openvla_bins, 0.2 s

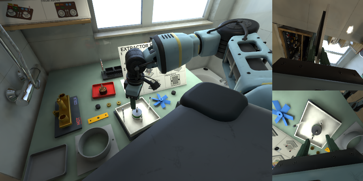R -3 51 570, 0 73 69, -28 66 -70, 54. L -416 514 232, -16 -68 72, -1 -73 -69, 16. Base. Head -39 43. Camera 556, 0 -73 -69

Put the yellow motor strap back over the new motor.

105 117 116 128 97 99 101 128 128 128 128 128 128 0 128 128 128 128 128
